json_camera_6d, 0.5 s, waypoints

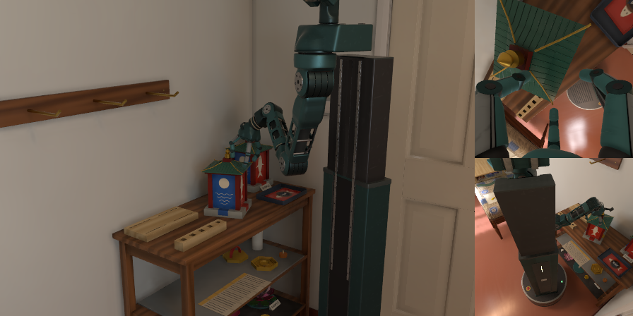R 27 4 2024, -21 91 36, 88 34 -34, 91, tips 0 -51 152, 48 28 152, -48 28 152. Base. Camera 782, -1 -96 -26
{"arm": {"position": [0.027, 0.004, 2.024], "rotation": [0.428, -0.246, 0.870, 0.878, 0.340, -0.336], "gripper": 0.091, "thumb": [0.000, -0.051, 0.152], "index": [0.048, 0.028, 0.152], "middle": [-0.048, 0.028, 0.152]}, "base": [0.000, 0.000, 0.000]}

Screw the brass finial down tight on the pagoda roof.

{"arm": {"position": [-0.019, 0.003, 2.032], "rotation": [0.423, -0.244, 0.873, 0.881, 0.336, -0.333], "gripper": 0.095, "thumb": [0.000, -0.055, 0.152], "index": [0.048, 0.028, 0.152], "middle": [-0.048, 0.028, 0.152]}, "base": [0.000, 0.000, 0.000]}
